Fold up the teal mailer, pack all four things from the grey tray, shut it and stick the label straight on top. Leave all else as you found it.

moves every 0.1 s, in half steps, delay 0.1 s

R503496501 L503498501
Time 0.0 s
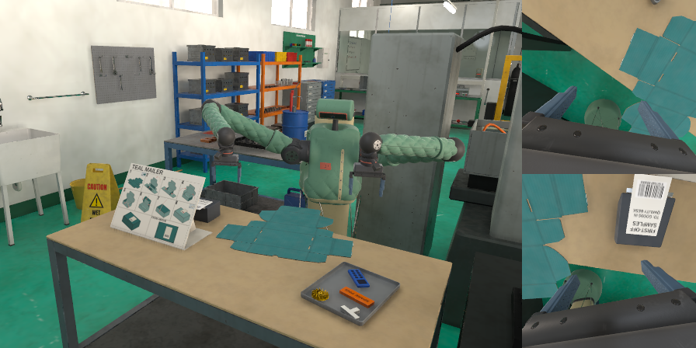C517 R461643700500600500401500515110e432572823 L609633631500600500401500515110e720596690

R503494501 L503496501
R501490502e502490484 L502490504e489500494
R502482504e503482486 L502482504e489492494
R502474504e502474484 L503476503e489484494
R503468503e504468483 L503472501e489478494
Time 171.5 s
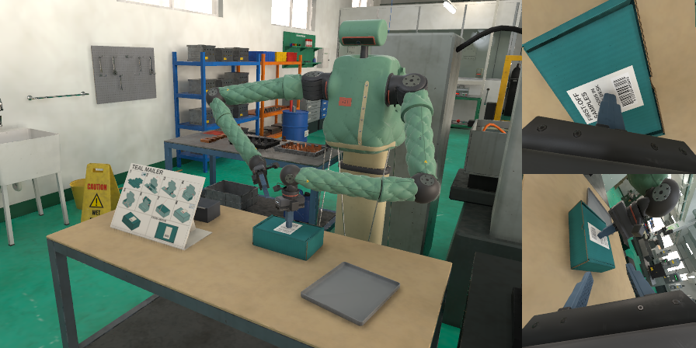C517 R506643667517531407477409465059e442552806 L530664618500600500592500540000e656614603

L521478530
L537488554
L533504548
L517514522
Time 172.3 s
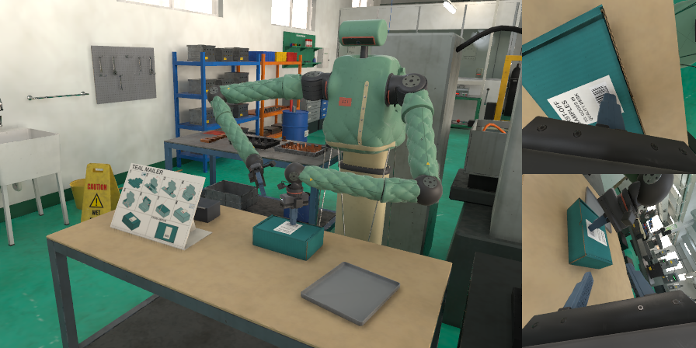C517 R504642669517531406477409466059e443552809 L535665626500600500592500540000e660617605

hold
L502506499
R503496500
hold
L502502499
L502486499
L503462498501500502523
L511428494
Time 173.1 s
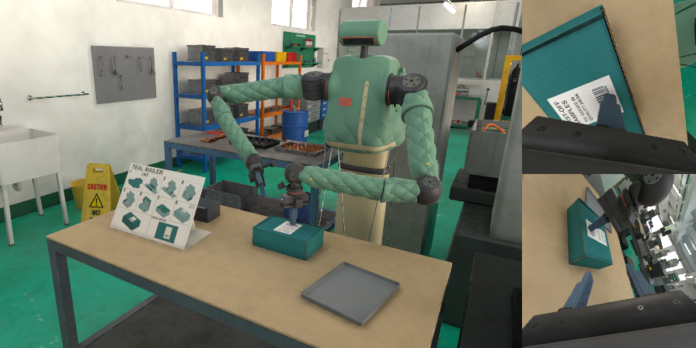C517 R504642669517531406477409466059e443552809 L535664626500600500592500540000e660617604

L523408490500498500533
L544414476500494500500
L563436461500488500508
L581458447500484500500
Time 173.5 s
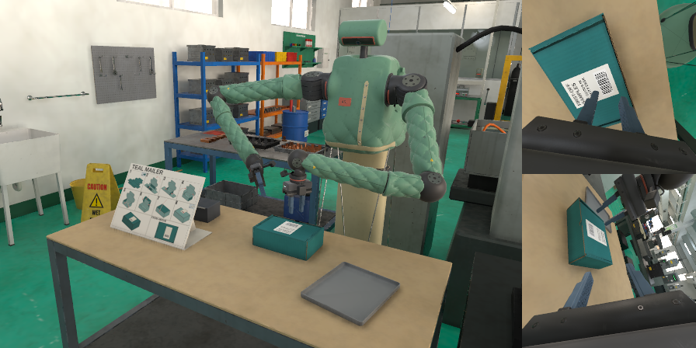C517 R504642669517531406477409466059e443551809 L539649623500600501591500541037e663611600

L583468443500482500508
L584474442500482500500
L586472441500480500507
L585474444500480500500
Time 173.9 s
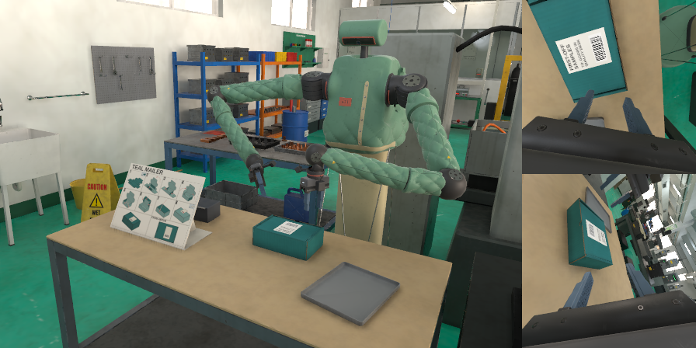C517 R504642669517531406478409466059e443552809 L555642612499600500585501552053e679608597

L579474448500482500500
L553482467
hold
hold
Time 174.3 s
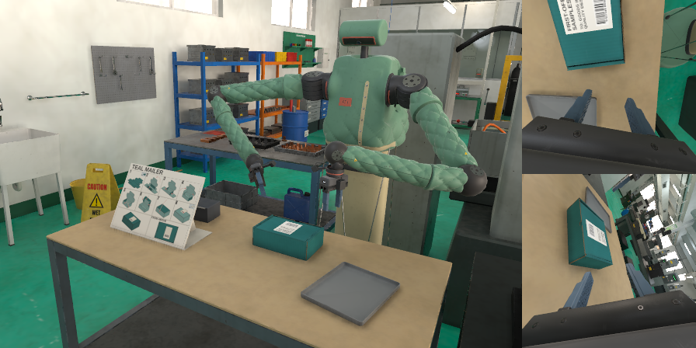C517 R504642669517531406478409466059e443551809 L570637601499600500579501562060e695603595

hold
hold
L504498499500498500500
hold
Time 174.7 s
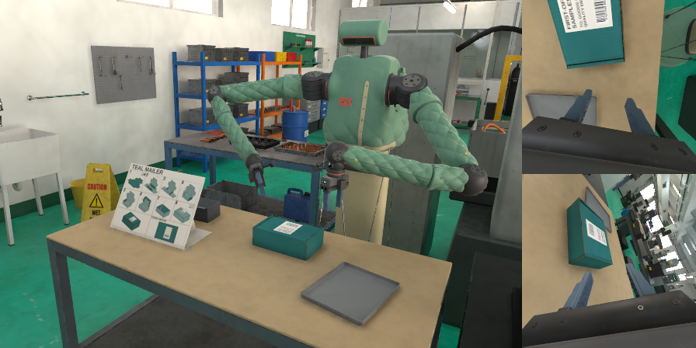C517 R503642669517531406477409466059e443551809 L570637601499600500579501561060e695603595

L504498502500500500500
hold
hold
hold
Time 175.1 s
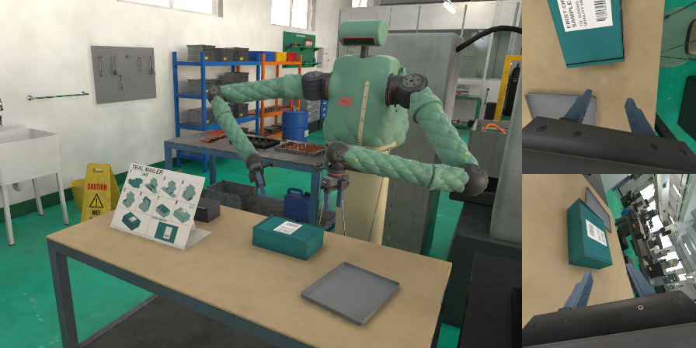C517 R504642669517531406478409466059e443551809 L570637601499600500579500562060e695604596

L503496500
hold
hold
hold
hold
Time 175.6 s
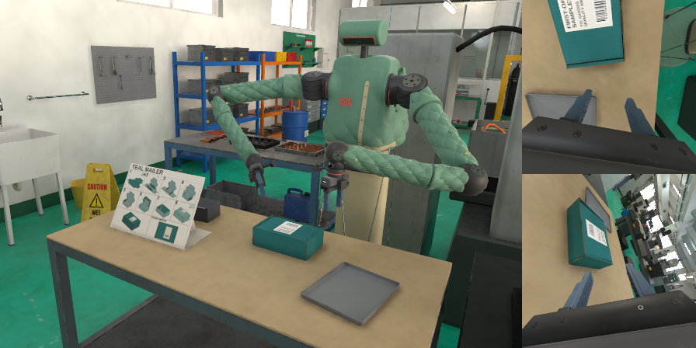C517 R504642669517531406477409466059e443551809 L570637601499600500579500562060e695603595

hold
hold
hold
hold
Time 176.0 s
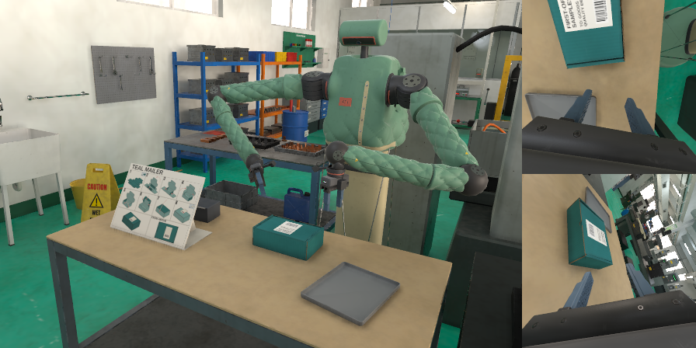C517 R504642669517531406477409466059e443551809 L570637601499600500579500562060e695603595

done
